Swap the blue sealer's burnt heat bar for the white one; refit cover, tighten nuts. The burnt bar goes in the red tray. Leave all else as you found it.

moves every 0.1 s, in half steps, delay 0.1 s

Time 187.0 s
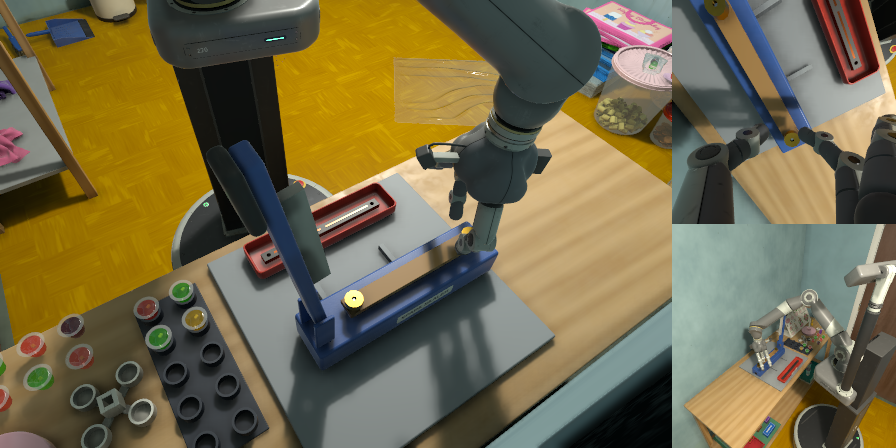C553 R547633345490599499496501600039t500467676i530622660m500530678r470624657e471515370

R463500480493468515500i500501499
R465500481496468514500
R464500478496468514500
R464502478494468513500
R463500480494468513500e495492504
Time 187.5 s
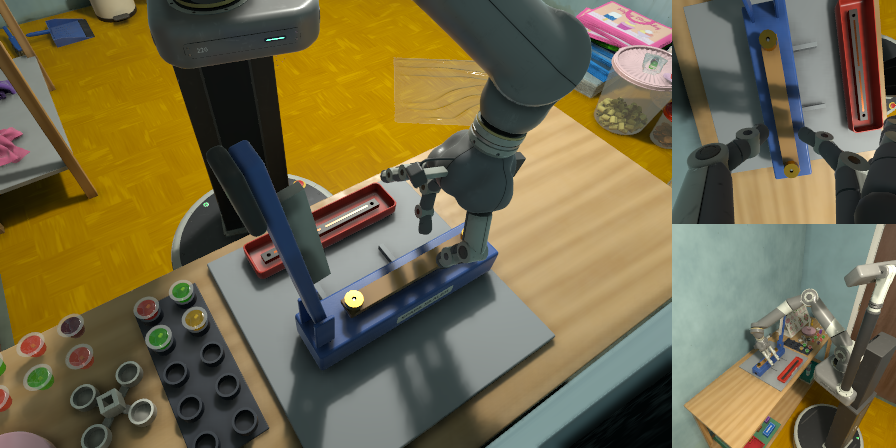C553 R538633340480597491468502595039t500467676i530625657m500530678r470624657e472513372

R463500480493468515500e493492503
R463500480496468514500e496490507
R463500480496468514500e496488510
R463500480494468513500e496488510
R463502480494468513500e495488509
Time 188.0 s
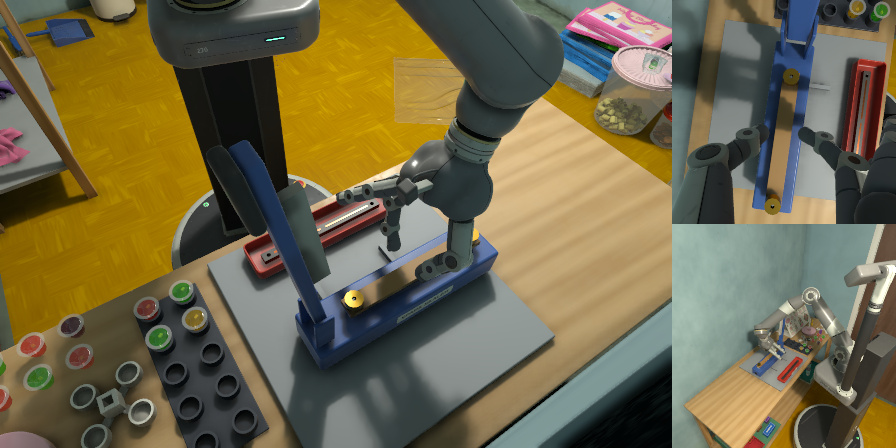C553 R526633333472593477437500578039t500467676i530625657m500530678r470624657e470510374

R460504478495474511500e490490505
R456506475497482508500
R457508474498490503500
R459508475499498502500
R469506481
